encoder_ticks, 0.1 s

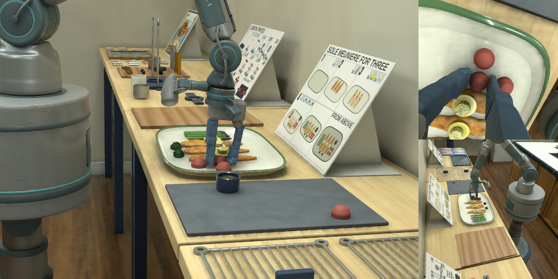R joints 22 42 118 -3 24 -102, 442 -174 21, -8 1 -100, -99 13 8, 34. Torso joints 261. Base. Camera 9 -1530 430, 29 93 -25, 96 -29 3
2302,2530,3395,2014,2318,888,34,261,0,0,2048

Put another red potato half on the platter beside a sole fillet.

2302,2530,3394,2015,2320,887,45,261,0,0,2048
